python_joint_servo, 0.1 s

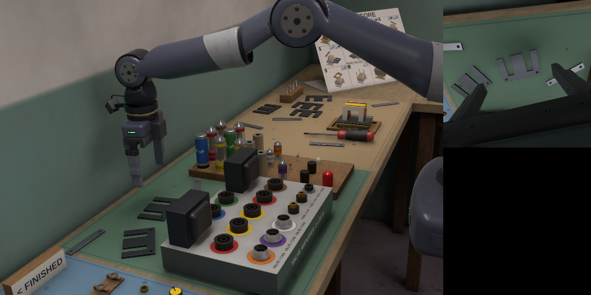R joints -14 72 28 0 80 3, 705 166 898, 0 1 -100, 20 -98 -1, 110. Torso joints 516. Base. Camera 91 951 1329, 45 -82 -37, -89 -46 -7
arm.servo_j([-0.248, 1.262, 0.483, 0.008, 1.394, 0.045])
arm.gripper.move(0.110)
torso.move(0.516)
base.move(0.000, 0.000, 0.000)

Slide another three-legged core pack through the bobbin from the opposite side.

arm.servo_j([-0.250, 1.304, 0.497, 0.012, 1.333, 0.046])
